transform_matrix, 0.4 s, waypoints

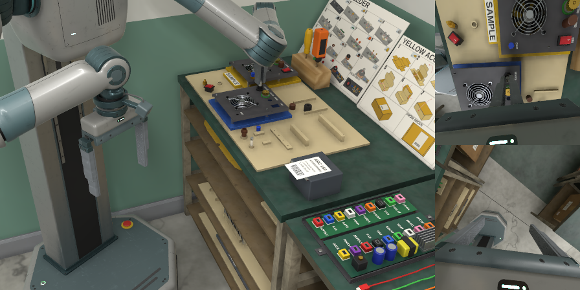R 467 -232 300, 0 0 -100, 0 -100 0, 128. L 209 661 90, 0 0 -100, 38 92 0, 11. Base. Camera 1230 -819 1027, -52 64 -57, 77 64 1
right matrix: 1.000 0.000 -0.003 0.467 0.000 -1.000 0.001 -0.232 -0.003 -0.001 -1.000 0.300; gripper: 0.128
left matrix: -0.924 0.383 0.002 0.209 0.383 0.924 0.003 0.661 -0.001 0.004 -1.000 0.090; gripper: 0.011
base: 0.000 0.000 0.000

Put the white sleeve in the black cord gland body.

right matrix: 1.000 0.000 -0.001 0.467 0.000 -1.000 0.001 -0.231 -0.001 -0.001 -1.000 0.300
left matrix: -0.928 0.371 -0.003 0.208 0.371 0.928 -0.003 0.661 0.001 -0.004 -1.000 0.082; gripper: 0.008
base: 0.000 0.000 -0.001
